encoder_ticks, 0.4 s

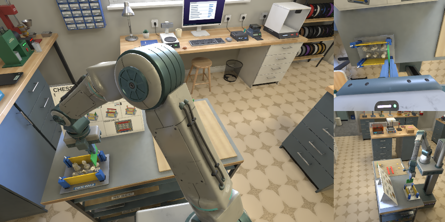R joints -30 32 24 102 -17 50 59, 396 383 168, 0 0 -100, 7 -100 0, 3. Torso joints 594. Base. Camera 4 139 747, 70 -10 -71, -15 -99 0
1702,2410,2326,3204,1859,2617,2715,3,594,0,0,2048

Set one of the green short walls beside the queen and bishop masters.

1701,2416,2323,3207,1857,2609,2716,0,594,0,0,2048
